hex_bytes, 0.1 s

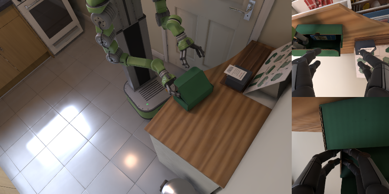R 53 1065 637, 52 13 -84, 85 -7 52, 0, tips 18 -4 146, 18 8 146, -18 7 146, -18 -6 146. L 156 986 820, 43 69 -58, 81 -1 59, 99, tips 18 58 147, 18 -57 147, -18 -63 146, -18 57 147. Base. Camera 1962, -12 85 51, 99 14 0

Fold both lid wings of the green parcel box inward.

800800800800800800FFF80080080080080080080080080080080080075E7ED82380B9497F9347800800800800800800800800800800800800800800800
